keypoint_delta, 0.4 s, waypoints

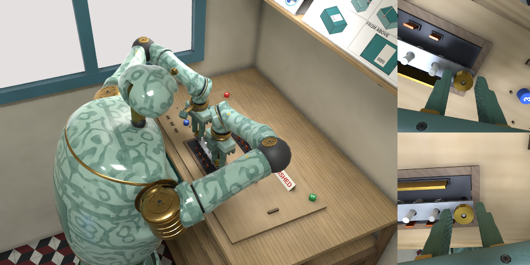R 93 1011 1014, -1 100 0, 57 1 -82, 31. L 23 1012 1172, 0 100 0, -59 0 81, 31. Base. Camera 1080, 2 65 76, 100 -2 0

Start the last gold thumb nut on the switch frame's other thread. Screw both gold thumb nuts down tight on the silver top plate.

R500500501514500475486500522 L500500500517500473483500525
